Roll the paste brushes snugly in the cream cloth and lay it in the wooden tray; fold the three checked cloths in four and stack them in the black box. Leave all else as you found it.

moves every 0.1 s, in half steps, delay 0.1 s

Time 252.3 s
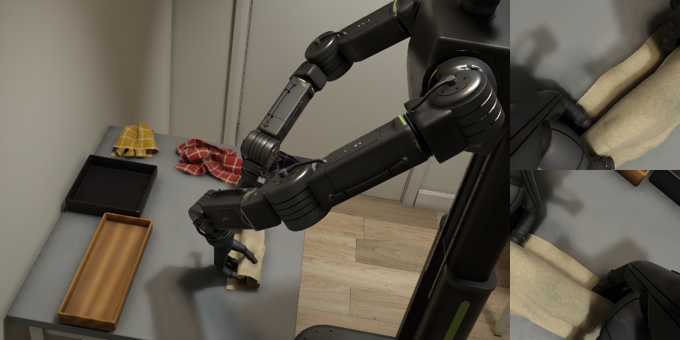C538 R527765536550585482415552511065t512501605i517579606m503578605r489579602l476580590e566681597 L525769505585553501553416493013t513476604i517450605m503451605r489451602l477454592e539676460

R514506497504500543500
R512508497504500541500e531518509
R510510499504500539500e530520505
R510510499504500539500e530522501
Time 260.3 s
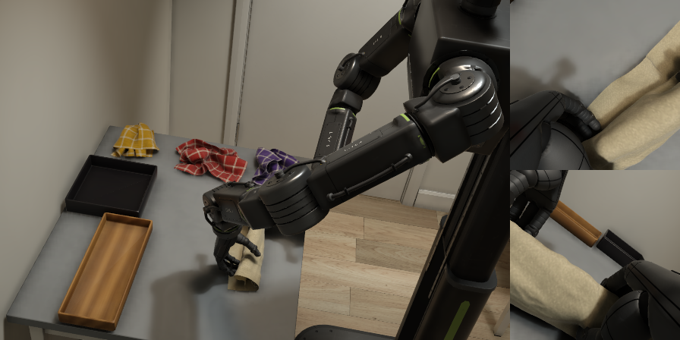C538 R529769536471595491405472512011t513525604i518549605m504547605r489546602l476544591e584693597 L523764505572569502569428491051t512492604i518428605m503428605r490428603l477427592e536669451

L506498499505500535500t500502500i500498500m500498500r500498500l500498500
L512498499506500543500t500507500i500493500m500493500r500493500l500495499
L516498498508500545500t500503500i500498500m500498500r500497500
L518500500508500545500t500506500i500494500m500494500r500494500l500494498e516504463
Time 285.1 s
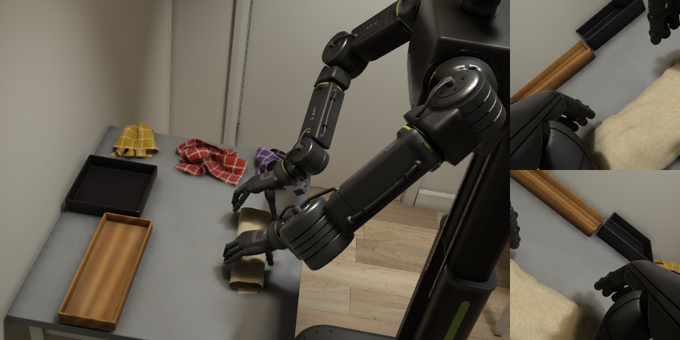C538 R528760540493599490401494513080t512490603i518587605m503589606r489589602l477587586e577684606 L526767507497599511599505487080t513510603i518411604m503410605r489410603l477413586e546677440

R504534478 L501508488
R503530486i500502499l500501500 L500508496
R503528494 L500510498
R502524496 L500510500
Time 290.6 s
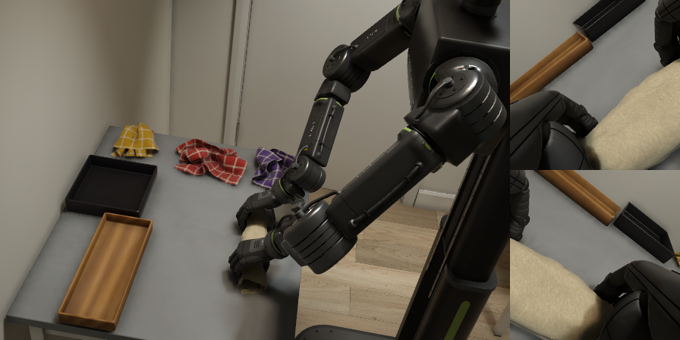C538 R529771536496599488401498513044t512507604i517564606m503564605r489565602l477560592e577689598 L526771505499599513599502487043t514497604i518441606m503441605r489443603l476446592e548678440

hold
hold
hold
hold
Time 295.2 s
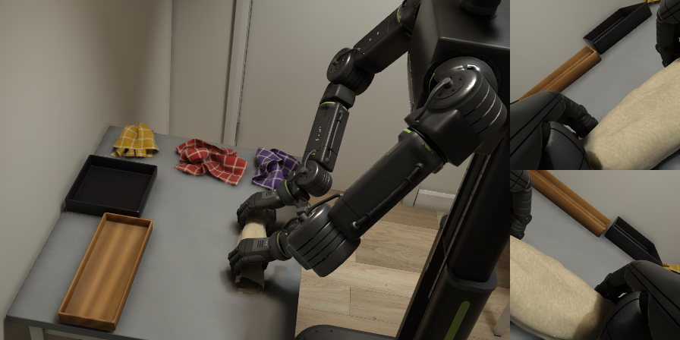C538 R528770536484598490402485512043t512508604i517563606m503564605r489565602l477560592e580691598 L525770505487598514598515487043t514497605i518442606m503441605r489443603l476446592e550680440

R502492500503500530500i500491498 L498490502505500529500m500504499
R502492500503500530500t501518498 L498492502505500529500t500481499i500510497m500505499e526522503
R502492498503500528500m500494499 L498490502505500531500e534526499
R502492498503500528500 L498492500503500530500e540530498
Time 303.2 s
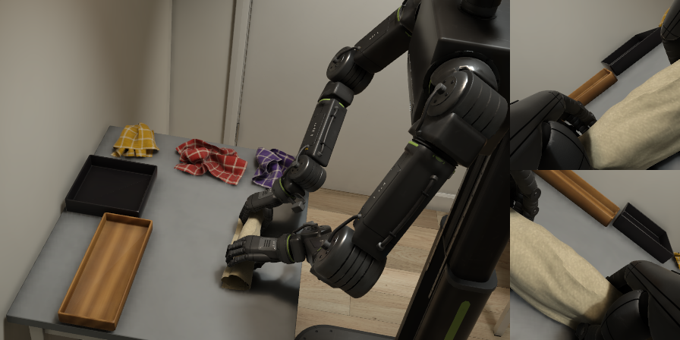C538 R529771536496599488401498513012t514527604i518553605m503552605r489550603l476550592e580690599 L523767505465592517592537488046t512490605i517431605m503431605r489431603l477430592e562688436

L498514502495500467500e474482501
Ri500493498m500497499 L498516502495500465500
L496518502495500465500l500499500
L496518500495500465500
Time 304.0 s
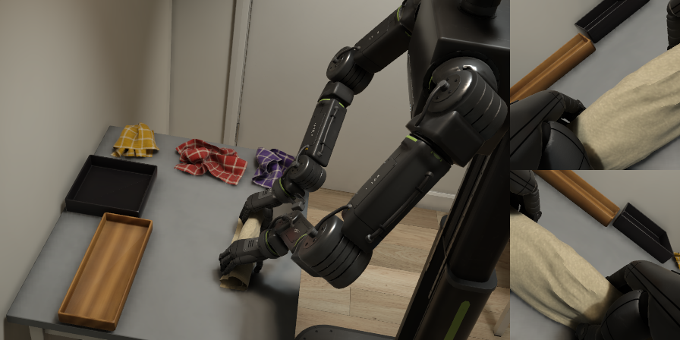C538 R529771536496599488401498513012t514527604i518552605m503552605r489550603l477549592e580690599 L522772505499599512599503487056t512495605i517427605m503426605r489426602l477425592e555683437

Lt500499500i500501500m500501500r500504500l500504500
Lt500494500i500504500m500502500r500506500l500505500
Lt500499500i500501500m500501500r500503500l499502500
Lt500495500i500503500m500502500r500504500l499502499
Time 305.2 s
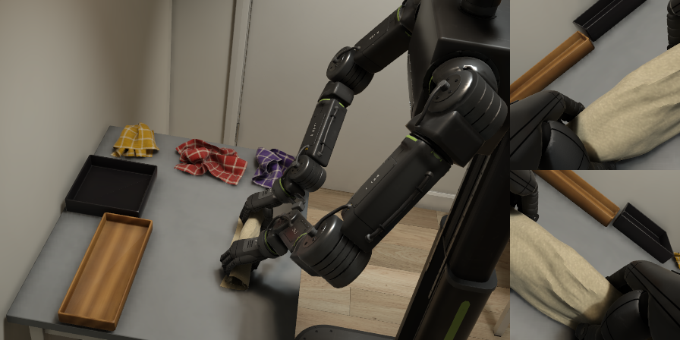C538 R529771536496599488401498513012t514527604i518552605m503551605r489549603l477549592e580690599 L522772505500599512599502487032t513480604i517437605m504433605r490436602l477435592e554683437

L506498501t500503501i500499501m500501501r500499500l500499500
Lt499505501m500501501l500497500
L506500499m500501500r500497500l500497500
L508500499t499500500i500501500m500501500r500502500l500502500
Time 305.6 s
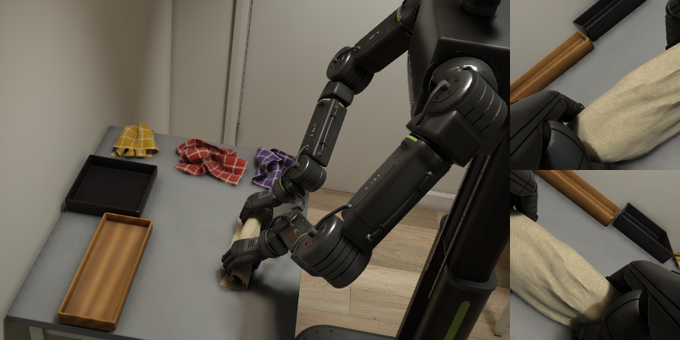C538 R529771536496599488401498513012t514527604i518552605m503551605r489550603l477549592e580690599 L523772505500599512599502487033t513482605i517437606m504436606r490438602l477436592e554683437

L508500499t500494499i500504499m500502499r500505500l500505500
L508500499t501489498i500506499m500503499
Lt501488497i500506499
Lm500502500l500502500
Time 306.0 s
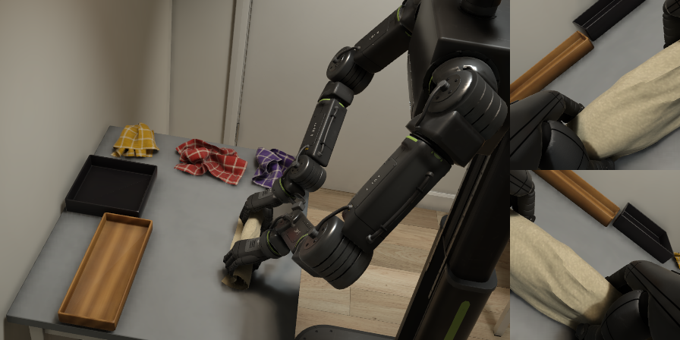C538 R529771536496599488401498513012t514527604i518552605m503551605r489550603l477549592e580690599 L524772505500599512599502487023t513476603i517441605m504438605r490442602l477440592e555683436

Lt500498500r500502500l500502500
Lt500502501i500501500l500502500
Lt500503501r500502500l500502500
Lt500503501i500500501
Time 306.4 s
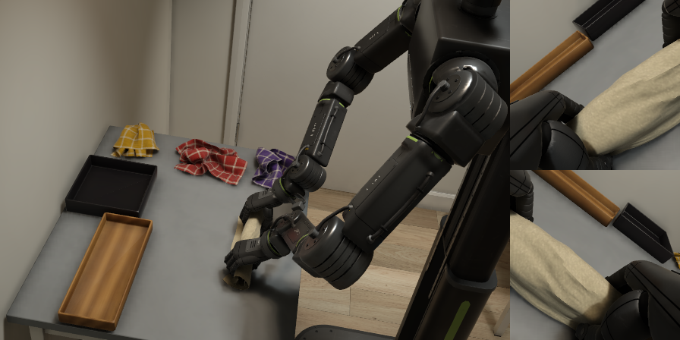C538 R529771536496599488401498513012t514527604i518552605m503551605r489550603l477549592e580690599 L524772505500599512599502487019t513473603i517443605m504439605r490444602l477442592e555683436

hold
Lr500501500
Lr500502500l500501500
Lt500501500m500501500
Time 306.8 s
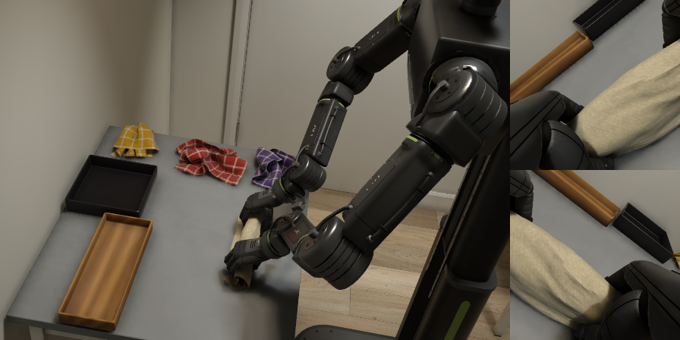C538 R529771536496599488401498513012t514527604i518552605m503551605r489550603l477549592e580690599 L524772505500599512599502487022t513476604i517443606m504439605r490445602l477443592e555683436

Ll500501500
hold
hold
R500500500t499507498i499497499m501500500r500500499l500502500 L502498500t500502501i500499500r500498500l500498500
Rt499500500i499501500m500503500r500504499l500506500 L502496502t500505501i500497500m500499501r500494500l500494500
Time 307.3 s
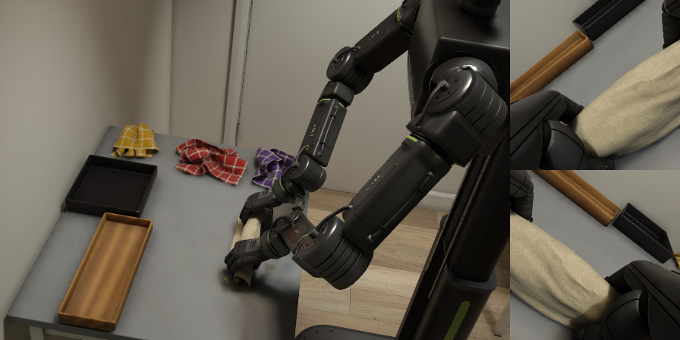C538 R529771536496599488401498513012t514527604i518552605m503551605r489550603l477549592e580690599 L524772505500599512599502487022t513477604i517443606m504440605r490446602l477444592e555683436

R498500502t499493500i500507500m500508500r500510499l500508500 Lt500506501i500495500m500498501r500492500l500492500
R496498502t499495500i500504500m500504500r500506499 L500496502t500504500i500497500m500499500r500495500l500495500
Rt499491500i500508500m500507500r500508500l500508500 L500496502t500503500i500497500m500499500r500496500l500496500
R498498500t500493500m500505500r500506500l500508500 L500496502
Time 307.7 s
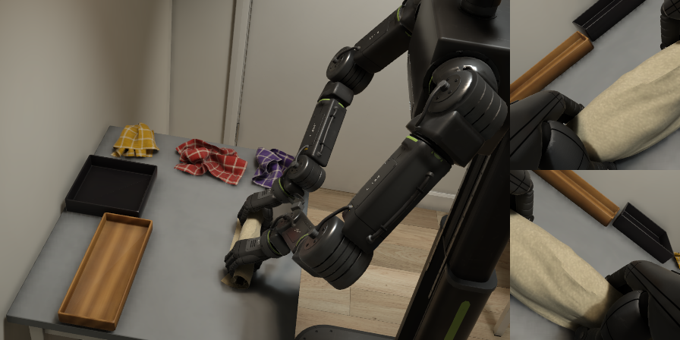C538 R528771536496599488401498513022t513522604i518557605m503557605r489557602l477557592e580690599 L524771505500599512599502487031t513482605i517439606m504438606r490439602l477437592e555683436

hold
R500500500t500498500 Lt500501500
hold
L502498500
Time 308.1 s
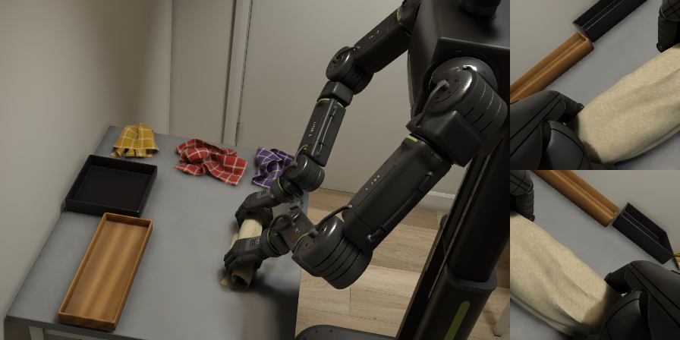C538 R528771536496599488401498513033t513516604i517562605m503562605r489563602l477564592e579690598 L524771505500599512599502487033t513483605i517437606m504438605r489437602l477435592e555683436

hold
Rt500503500i500498500m500497500r500496500l500499500 Lt500496500i500504500m500504500r500504500l500503500
Rt500505500i500496500m500496500r500495500l500493500 Lt500494500i500506500m500505500r500505500l500505500
Rm500496500r500495500l500492500 Lt500494500i500506500m500506500r500505500
Rt500504500i500496500m500496500r500494500l500497500 Lt500495500i500506500m500506500r500506500l500505500
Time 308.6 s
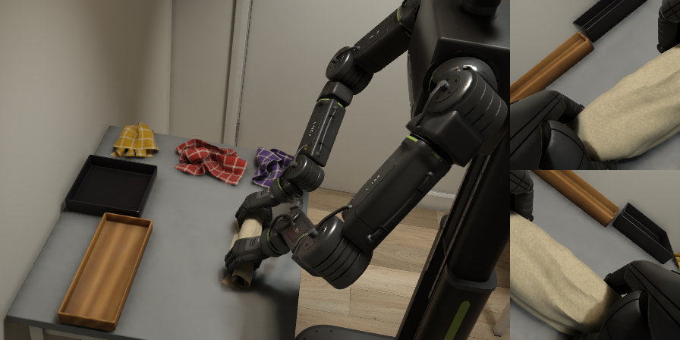C538 R528771536496599488401498513029t513518604i517560605m503560605r489560602l477562592e579690598 L524771505500599512599502487027t513481605i517441606m504441606r489440602l477438592e555683436

Rt500503500i500496500m500496500l500497500 Lt500496499i500503499m500502499r500507500l500508500
Rt500503500i500496500m500496500 Lt500491498i500505499m500503499r500507500l500508500
Rt500503500i500497500 Li500504499r500505500l500506500
Rt500503500i500499500r500496500l500496499
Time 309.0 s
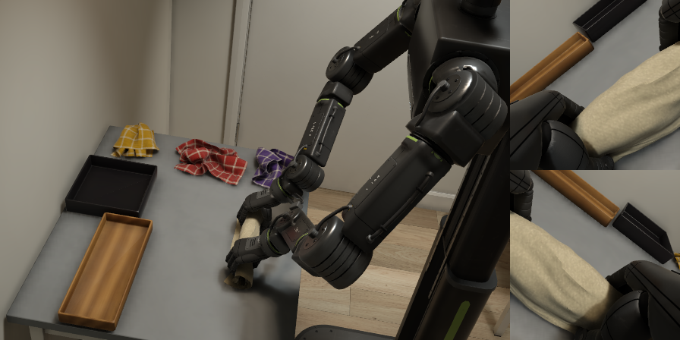C538 R528771536496599488401498513019t513523604i517555605m503554605r489554602l477556592e579690598 L524771505500599512599502487016t513475604i517447605m504445605r489448603l477447592e555683436

Rt500507498i500497499m500499499r500495500l500495499
Ri500497499m500498499l500496500 Lt501493498i500502499m500502499r500503499
Rt500505499m500498500 Ll501502500
Lt500494499i500502500m500502500
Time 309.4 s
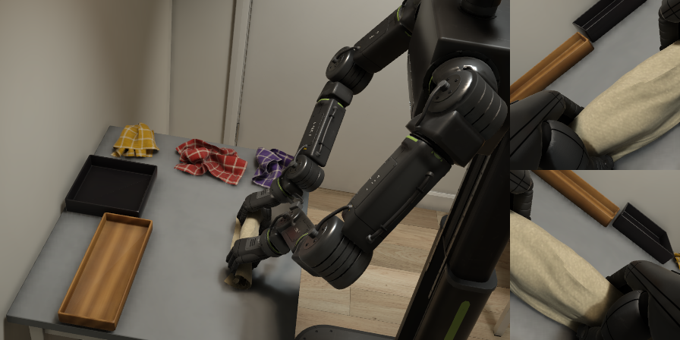C538 R528771536496599488401498513013t513527603i517553604m503553604r489551603l476552592e579690598 L524771505500599512599502487015t513474604i517448604m504446605r489449603l476448592e555683436

Rm500499500
Rt500505499i500498500m500499500r500497499l500499500
Rm500498500 Lr500503499
Ri500498500 Lt500495499l500502499
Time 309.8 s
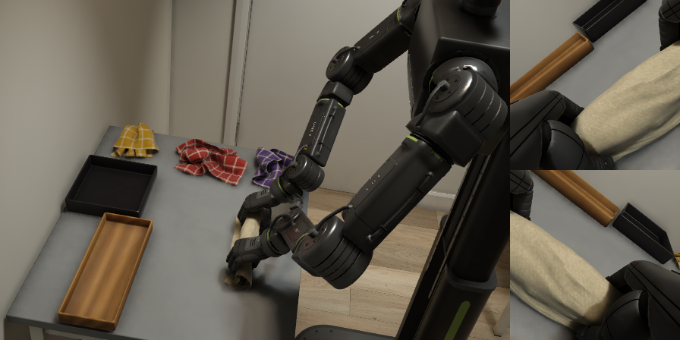C538 R528771536496599488401498513013t513526604i517552605m503553605r489551603l476551592e579690598 L524771505500599512599502487015t513475605i517449605m504447605r489450603l477449592e555683436

Rr501497499l501498500 Lt500496499i500501500
Rt500503499r501496499
Rt500502500i500499500 Lt500497499
Rt500502500 Li500499500r501503500
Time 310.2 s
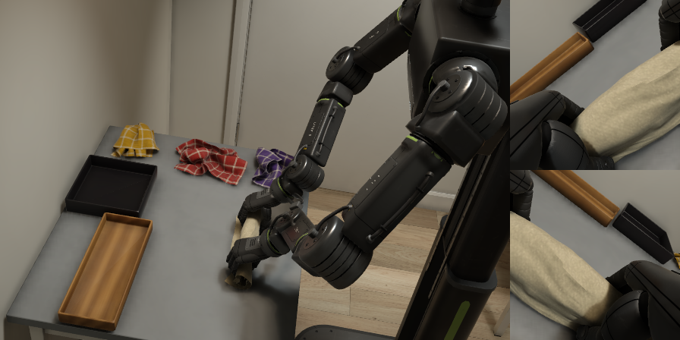C538 R528771536496599488401498513013t513526604i517552605m503552605r489550603l477549592e579690598 L524771505500599512599502487015t513476605i517449605m504447605r489450603l477450592e555683436

Rt500502500i500501500
Lt500497500
Rt500502500
hold
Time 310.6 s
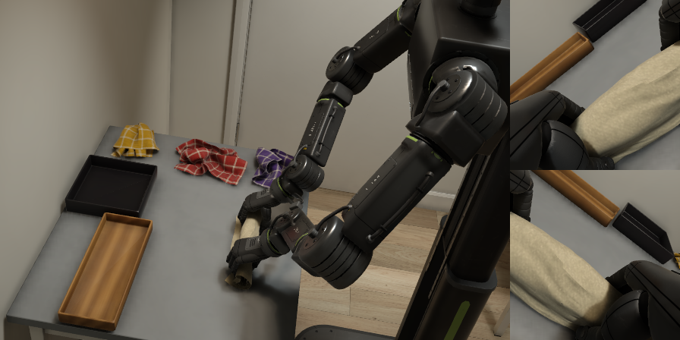C538 R528771536496599488401498513014t513525604i517552605m503552605r489550603l477549592e579690598 L524771505500599512599502487016t513476605i517448605m504447605r489451603l477450591e555683436

hold
Rl500499500 Ll500501500
Rr500497500
R502498500500500498500t500502499 Lt500495499i500502500
R500498500500500496500t500501500m500501500r500500499l500502500 Lt501490497i500504499m500503499
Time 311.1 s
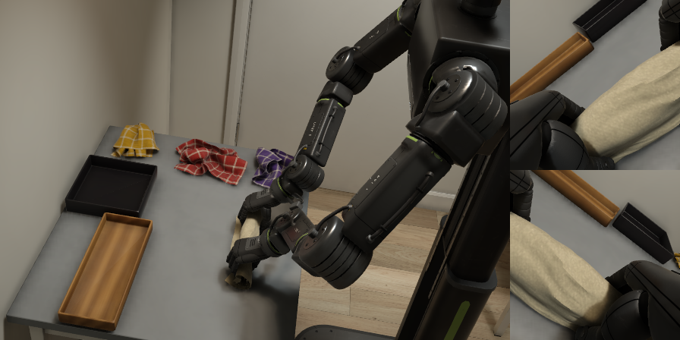C538 R528771536496599488401498513014t513525605i517552605m503551605r489549603l477548592e579690598 L524771505500599512599502487016t513476605i517448605m504447605r490451603l477451592e555683436

R500498500499500492500t500499500i500502501m500503500r500504499l500506500 Lt501485496i500506499m500504499
R500498500499500490500t500496500i500505501m500506500r500507499l499510500
R500498500497500488500t500498500i500503500m500504500r500507500l500506500 Lt501486496i500505498
R498500500499500488500t500496500i500505500m500505500r500508500l500507500 Lt501486496r500504499l500502500
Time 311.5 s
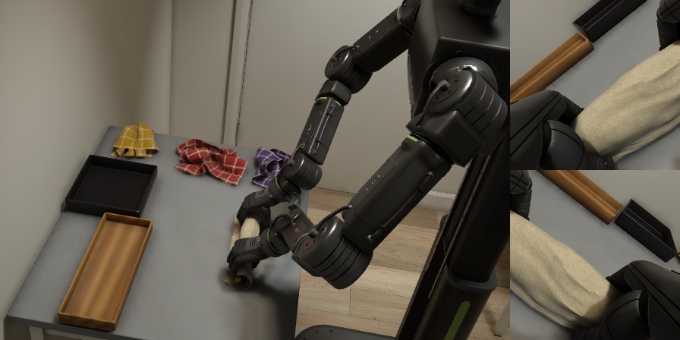C538 R528771536500599488401502513020t512523605i517556606m503556605r489554602l476556592e579690598 L524771505500599512599502487013t513475605i518450605m503448605r490450604l477451592e555683436

R498500500499500488500t500498500i500502500m500502500r500503500l501503500
R500500500499500490500t500495500i500505500m500505500r500505500l500506500 Lm500503499
R504502500t500498500i500502500m500502500r500501500l500503499
R506502501498500496500t500494500i500506500m500506500r500505500l500506499
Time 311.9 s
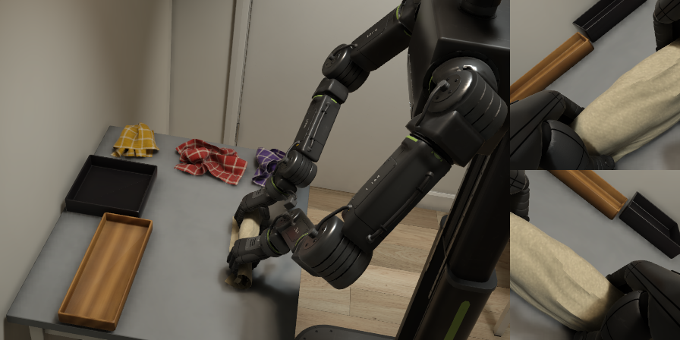C538 R528771536507599487401508513028t512519605i517560605m503560605r489561602l477562592e577689598 L524771505500599512599502487013t513475605i518450605m503449605r489451604l476452592e555683436

Rt500498500i500502500m500502500r500502500l500502500
Rt500494500i500506500m500506500r500505500l500505500
R500502500t500498500i500502500m500503500r500502500l500502500
Rt500495500i500505500m500508500r500505500l500505500
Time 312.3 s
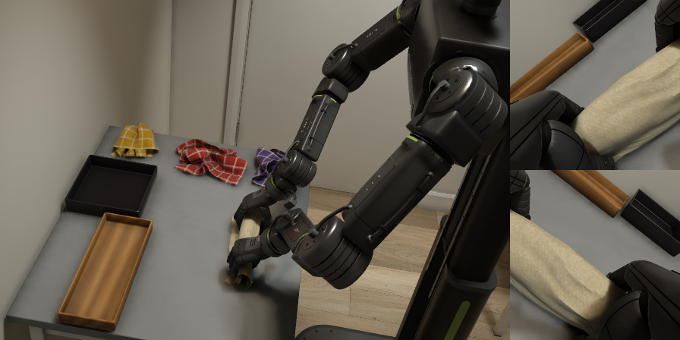C538 R528771536508599486401510513038t512514605i518565605m503564605r489565602l477567592e577689598 L524771505500599512599502487013t513475605i518450605m503449605r489452603l476452592e555683436

R498500502t500498500i500501500m500505501r500502500l500502500
R498500502t500495500i500504500m500509501r500506500l500504500
Rt500497500i500502500m500507501l500502500
R498502502t501495500i500505500m500510501r500506500l500505500
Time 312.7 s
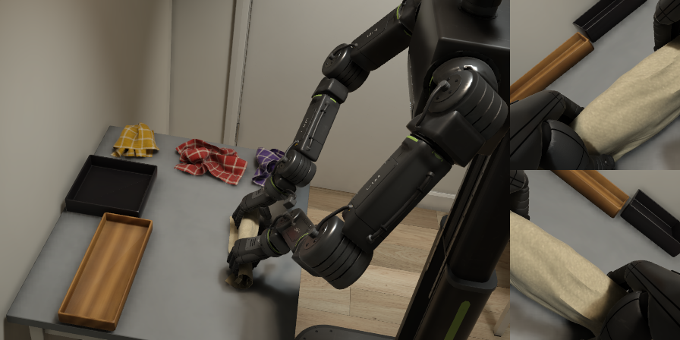C538 R528771536508599487401510513046t512510605i518569606m504569605r489569602l476571592e577689598 L524771505500599512599502487013t514474605i518449605m503449605r489452603l476452592e555683436

R498502502t501497500i500502500r500502500l500502500
R496502502t500495500i500505500m500511500r500503500l501503499
R496502502500500500500
Rt500496500i500505500m499512500r500504500l500504499
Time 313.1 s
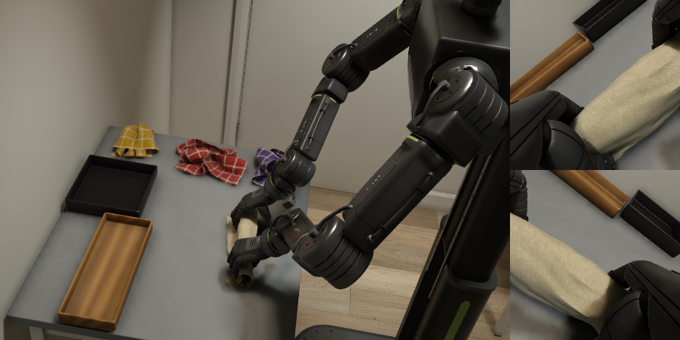C538 R527771536508599487401509513055t513506605i518573606m504574604r489574602l477575591e576688598 L524771505500599512599502487012t514474605i518449605m503449605r489452603l476452592e555683436

R498502502t500496500i500504500m499511501r500504500l500504499
R498502502t500496500i500503500m499511501r500504500l500503499
R498502502500500500500t500495500i500504500m499511500r500504500l500503499
R496502502
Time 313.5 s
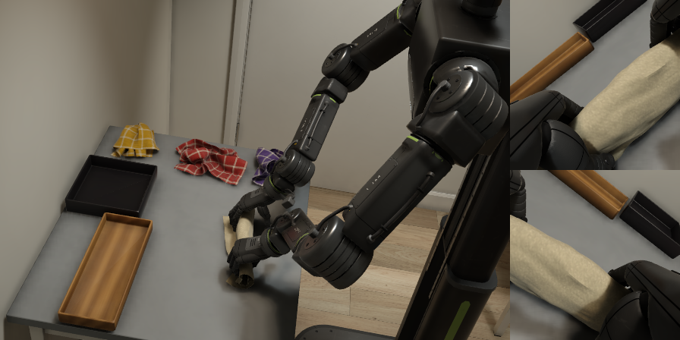C538 R527771536507599487401509512066t512501605i518578606m504581605r489579602l477579590e576688598 L524771505500599512599502487012t514473605i518448605m503449605r489452603l476452592e555683436

R496502502500500500500t500496500i500504500m499511500r500504500l500504498
Rm499509500
R498502502l500502499
Rm499505500
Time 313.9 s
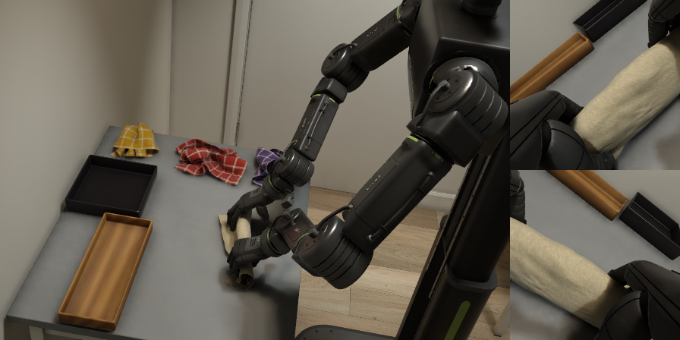C538 R526771536507599487401508512076t512496605i518583606m504587605r489583602l477581589e576688598 L524771505500599512599502487012t515473605i518448605m503449605r489452603l476452592e555683436

Rm499503500
Rm499502500
Rm499501500
hold
Rm499500500
R500502502m499500500
R498494504m499499500
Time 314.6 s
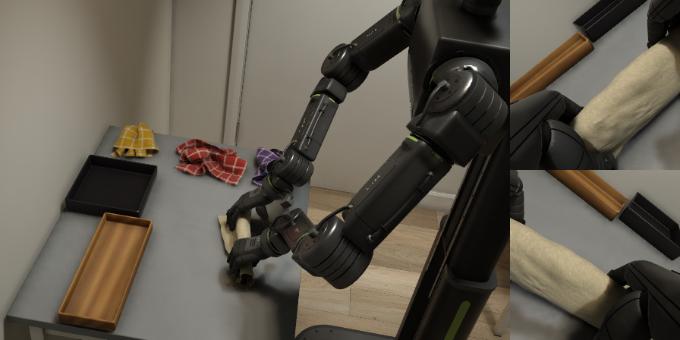C538 R526771536507599487401508512076t512496605i518583606m504586605r489583602l477582589e576688598 L524771505500599512599502488012t515473605i518448605m503449605r489452603l476452592e555683436

R496486504t500502500i500498500m499497500r501499500l499500500
R494474503i500499500m500499500r501496500l500498501e489486511
R494464501t500507501i500497500m501498500r500496500e487484513
R494458501t500501500i500499500m501497501r500499500l500501500e486482517
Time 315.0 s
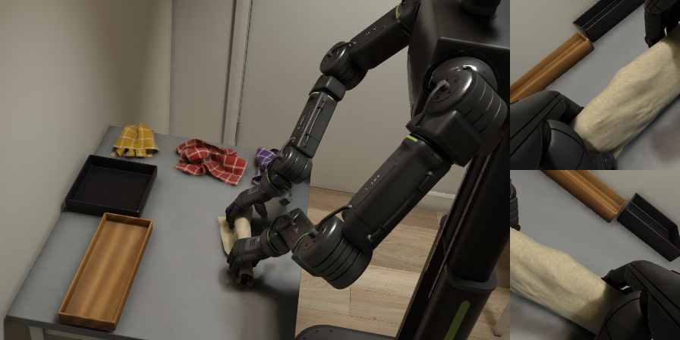C538 R525768536507599487401509512072t512498605i518581606m503584605r490581602l477580590e575688599 L524771505500599512599502487012t515473605i518448605m503449605r489452603l476452592e555683436

R492456501t500501500m500498500r500498500l500499501e486484517
R490458501t500505500i500498500m500498500r500497500l500498501e488484515
R490466501t500502500i500497500m500496500l500497501e489486511
R488474501500500498500t500501499i500497500m500495500r500498500
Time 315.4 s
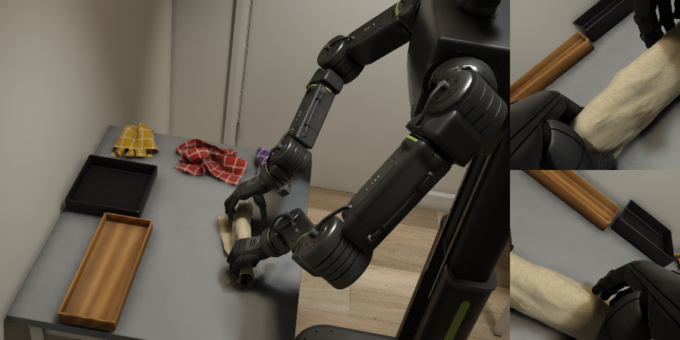C538 R523762537507599487401509512065t513502605i518579606m504582605r490578602l477579590e573685602 L524771505500599512599502487012t515473605i518448605m503449605r489452603l476452592e555683436

R486482503500500496500t500501499i500497500m500495500r500496500l500497501
R484488502499500494500i500497500m500495500
R480490502499500492500t500504500i500497500m500495500r500496500l500495501
R480492504499500492500t500505500i500497500m500495500r500496500
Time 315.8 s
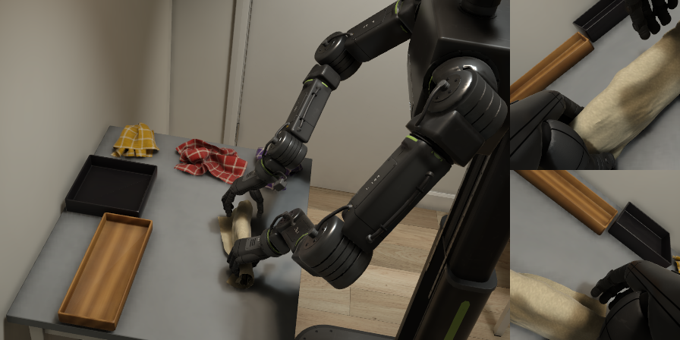C538 R521759537509599487401511512059t513503604i518575606m504576605r490574602l477576591e572683602 L524771505500599512599502487012t515473605i518448605m503449605r489452603l476452592e555683436

R480492504499500492500t500505500i500497500m500495500r500495500l500495500
R478494504499500492500t500505500i500496500m500495500r500495500
R478494502499500492500t500505500i500494500m500495500r500495500l500496500
R478496502499500490500t500505500i500496500m500495500r500495500l500496500
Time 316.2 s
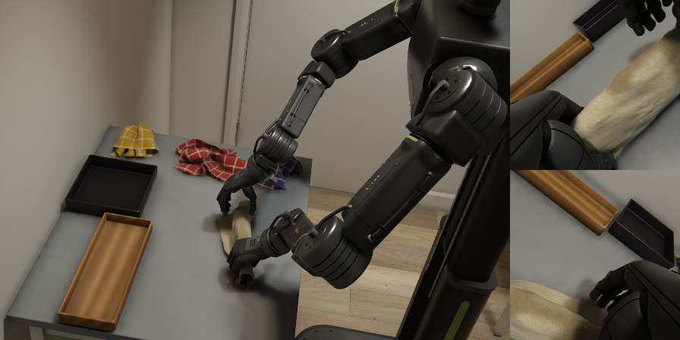C538 R518758537513598486402515512049t513509604i518571606m504570605r490569602l477569592e569682602 L524771505500599512599502487012t515473605i518448605m503449605r489452603l476452592e555683436

R480498502499500490500t500504500i500496500m500495500r500495500l500496500
R481500504499500490500t500504500i500495500m500495500r500496500l500496500
R484504502499500490500t500504500i500495500m500495500r500494500l500496500
R484508502499500488500t500504500i500494500m500495500l500495500
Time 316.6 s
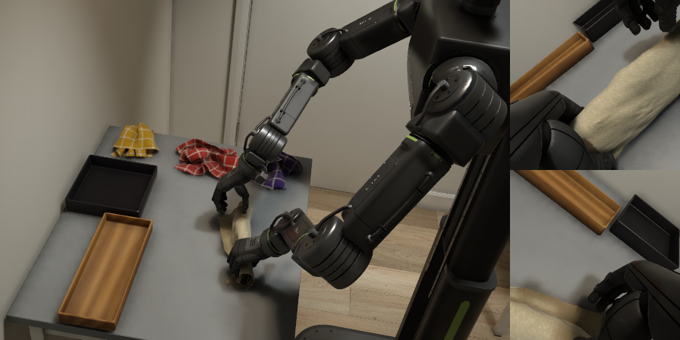C538 R514758538519597486403521512037t513514604i518566606m504563605r490563602l477565592e566680600 L524771505500599512599502487012t515473605i518448605m503449605r489452603l476452592e555683436

R484514502497500488500t500504500i500494500m500495500r500494500l500495500
R484518502497500488500t500504500i500494500m500495500l500495500
R486520503497500488500t500507500i500493500m500495500r500494500l500495500
R490520501499500488500t500504500i500493500m500495500l500495500
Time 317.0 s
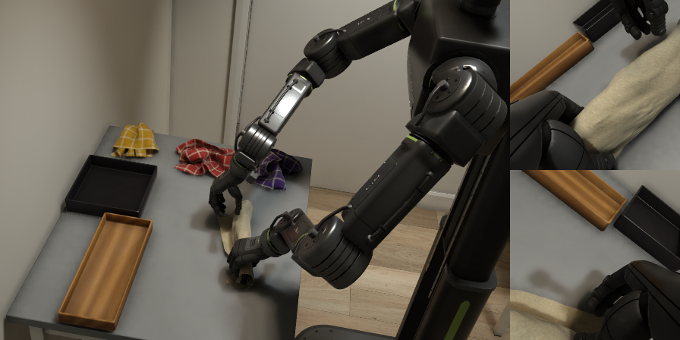C538 R511760538526595484405528512024t513519604i518557606m504556605r490555602l477558592e564680597 L524771505500599512599502487012t515473605i518448605m503449605r489452603l476452592e555683436

R492522501499500490500t500505500m500496500
R498524500t500504500
R500526500t500505500m500498500r500499500l500499500
R504528500t500503499i500497499m500498499e498504482
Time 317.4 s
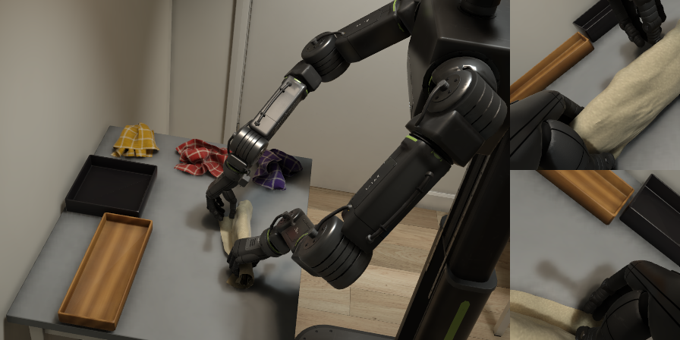C538 R510764538531594484406533512014t513525605i518551606m504552605r490552602l477554592e562680594 L524771505500599512599502487012t515473605i518448605m503449605r489452603l476452592e555683436

R506528501t501507498i500495498m500497499l500499500e498506482
R506526501500500500500t500501500i500499500m500499500
R504522500
R504516500i500502501
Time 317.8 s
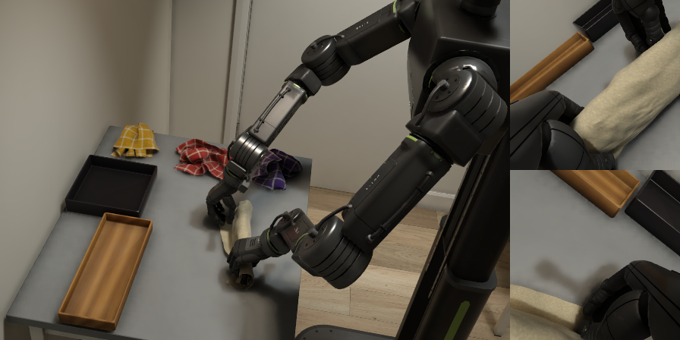C538 R511769538532593484407534512006t513530604i518549605m504549605r490551602l476553592e562681591 L524771505500599512599502487012t515473605i518448605m503449605r489452603l476452592e555683436

R502512500500500502500
R502508500
R502506500502500504500t500498500i500502500m500502500r500501500l500502500
R504502500501500506500
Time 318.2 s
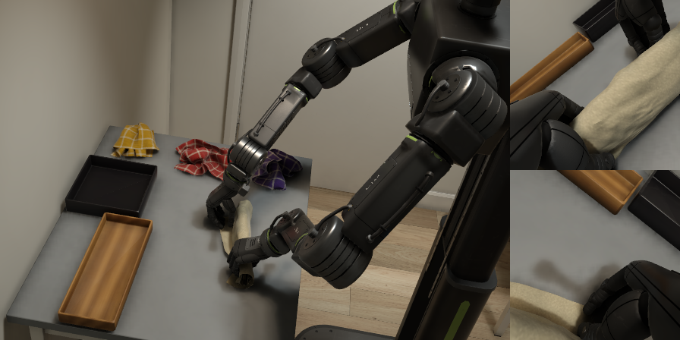C538 R511771538531594484406533512009t513528604i518550605m504550605r490551602l476552592e563682590 L524771505500599512599502487012t515473605i518448605m503449605r489452603l476452592e555683436

R506500501501500510500t500497500i500503500m500504500r500503500l500503500
R508500501501502512500i500503500m499505500
R510500499501500512500t500497500i500504500m499506501r500503500l500502500
R510500499501500512500t500497500i500505500m499506501r500504500l501502500
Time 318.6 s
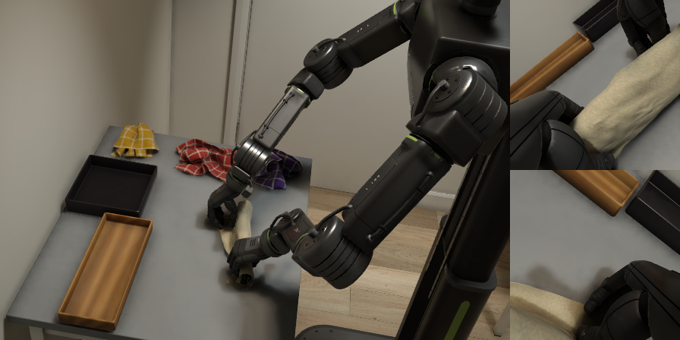C538 R511771538527595484405529512014t513526604i518552605m504552604r490553602l476555592e564683591 L524771505500599512599502487012t515473605i518448605m503449605r489452603l476452592e555683436

R512500499501500512500t500497500i500505500m500507501r500505500l501503500
R512500499501500514500t500497500i500506500m500508501r500505500l500503500
R512500499501500512500t500496500i500506500m500508501r500505500l500504500
R510500499501500512500t500495500i500506500m500508501r499505500
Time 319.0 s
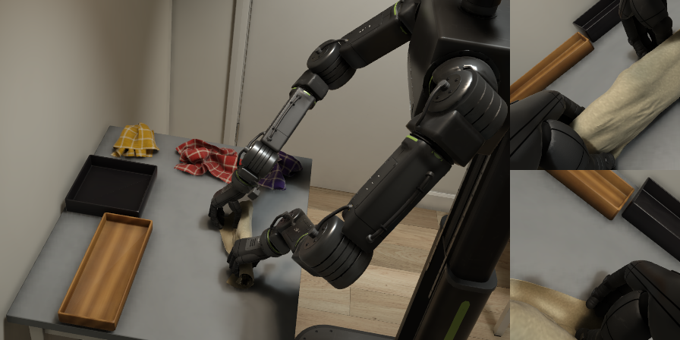C538 R512771538520597485403522512023t513522604i518558605m503557604r490558602l477559592e566684592 L524771505500599512599502487012t515473605i518448605m503449605r489452603l476452592e555683436

R510500499501500508500t500494500i500505500m500509501r499505500l500504500
R510502499501500508500t500493500i500501500m500509501r500502500
R510502499501500506500t500492500i500501500m500509501r500503500l500504500
R510502501501500506500t501493500m500508501r500501500
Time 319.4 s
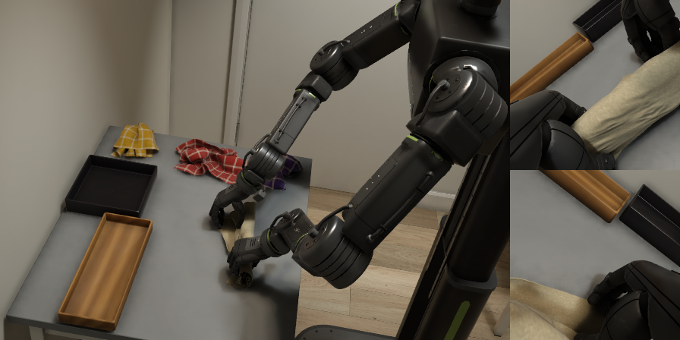C538 R513771538515598486402517512034t512517604i518563605m503563604r489563602l477563592e568685593 L524771505500599512599502487012t515474605i518449605m503449605r489452603l476452592e555683436

R510502501501500506500t501492500i500503500m500510502r500503500l500504500
R510502501501500506500i500502500 Lr501504498
R510502501501502506500
hold
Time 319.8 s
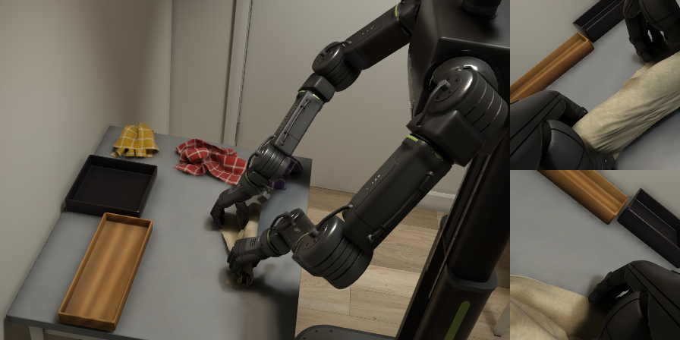C538 R514771538512598486402513512043t513510604i518565605m504566605r489566602l477567592e570686594 L524771505500599512599502487012t514474605i518449605m503449605r489451603l476452592e555683436

R506502501500500502500t500498500
R504502500t500504500i500498500m500501500r500495500l500495500
Rt500510500i500496500m500498500
Rt500513499i500494500m500496500
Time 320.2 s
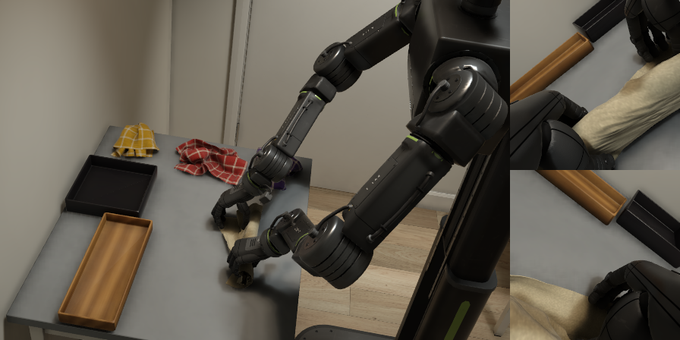C538 R515771538510599486401512512040t513513604i518564605m504567605r489564602l477565592e571686594 L524771505500599512599502487012t514474605i518449605m503449605r490451603l476452592e555683436

Rr500497500l500497500
Rt500503499m500496500r500496500l500496500
Ri500498500r500495500l500495500
Rt500499501m499498501r500496500
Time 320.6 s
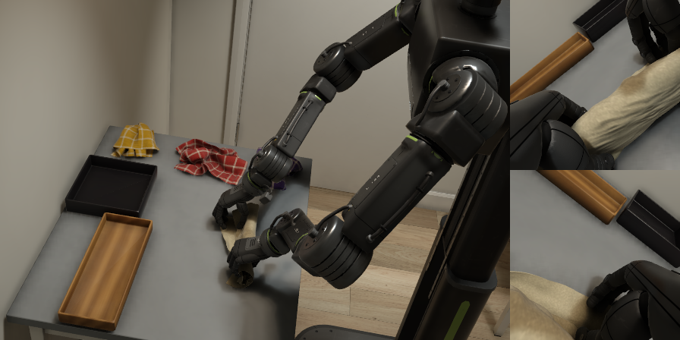C538 R515771538510599487401512512025t513523603i518559605m504563604r489559602l477560592e571686594 L524771505500599512599502487012t514473605i518449605m503449605r490452603l477452592e555683436

Rt500498501
Rm500499501r500498500l500498500
Ri500499500m500499500r500498500
Rl500498500
hold
Rr500499500
Lt499491497i499504499m500501499r500501499l500498500
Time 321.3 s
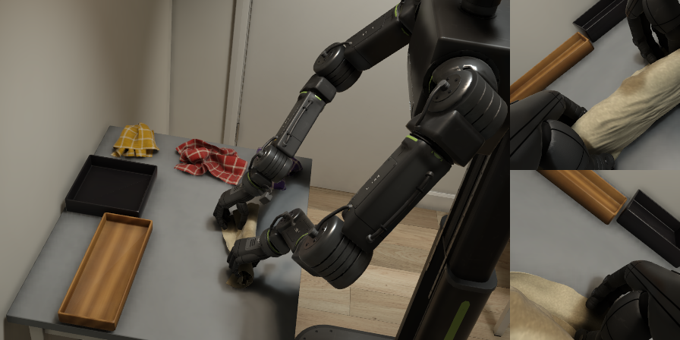C538 R515771538510599486401512512024t513521604i517557605m503560605r489554602l476556592e571686594 L524771505500599512599502487012t514473605i518449605m503449605r490452603l477452592e555683436

Lt499497499i499500500m500498500r500496499l500494500
L500498500500500498500t499505500i500494500m500494500r500491499l501492500
L500498500500500496500t499503500i500497500m500497500r500494500l500493500
Lt499509500i501492500m500493500r500492500l500491500
